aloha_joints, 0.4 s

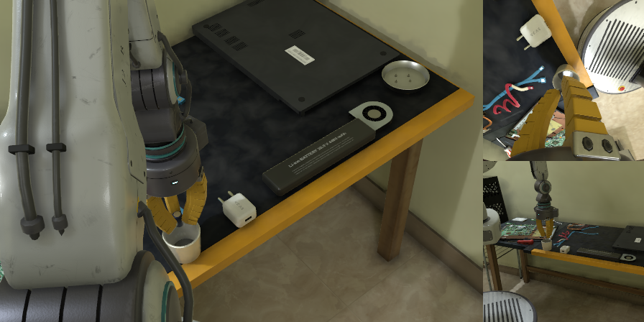R joints -11 49 126 5 71, 390 62 70, 0 0 -100, -87 -50 0, 10. Torso joints 330. Camera -100 -145 723, 67 15 -73, 15 -99 -7
[-0.185, 0.847, 2.205, 0.087, 1.231, 0.10, 0.330]

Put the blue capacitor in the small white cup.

[-0.186, 0.852, 2.213, 0.076, 1.231, 0.03, 0.330]
